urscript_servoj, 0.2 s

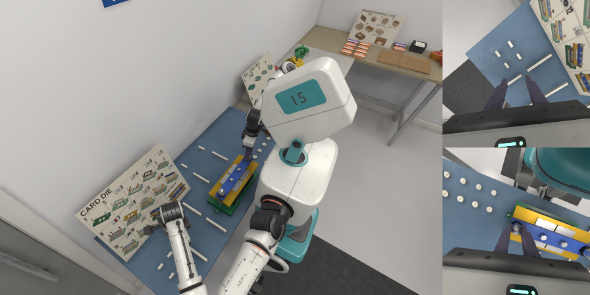R joints 124 38 -105 135 -66 77 81, 278 -122 1020, 0 1 -100, -16 99 1, 27. L joints 136 90 -123 128 98 -101 98, 311 385 1002, 0 0 -100, 87 -50 0, 50. Torso joints 373. Base. Camera 39 569 1896, 33 -57 -75, -86 -51 2
servoj([2.1695, 0.6696, -1.8261, 2.3639, -1.1481, 1.3376, 1.4216]) # right
rq_move(202) # right
servoj([2.3810, 1.5752, -2.1436, 2.2314, 1.7104, -1.7604, 1.7169]) # left
rq_move(155) # left
set_torso([0.373])
set_base([0.000, 0.000, 0.0000])

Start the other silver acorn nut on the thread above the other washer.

servoj([2.2339, 0.6485, -1.8950, 2.3630, -1.1287, 1.2842, 1.8897]) # right
rq_move(254) # right
servoj([2.3787, 1.5751, -2.1457, 2.2300, 1.7083, -1.7574, 1.7151]) # left
